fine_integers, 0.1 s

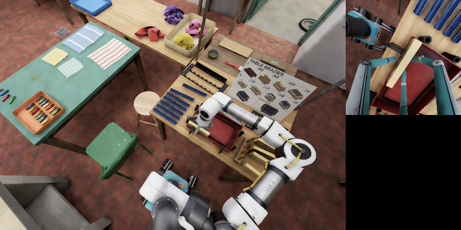R 451 48 74, 1 1 -100, 100 -4 1, 43, tips 0 -29 200, 23 15 200, -23 15 200. Base. Camera 104 27 971, 34 22 -91, 53 -85 0
45074,4849,7361,-22598,-21805,-275,4287,0,-2887,19965,2314,1460,19952,-2305,1456,19950,0,0,0

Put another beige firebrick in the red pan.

45055,4675,10477,-22597,-21807,-279,4346,0,-2850,19978,2365,1473,19967,-2394,1451,19931,11,4,0
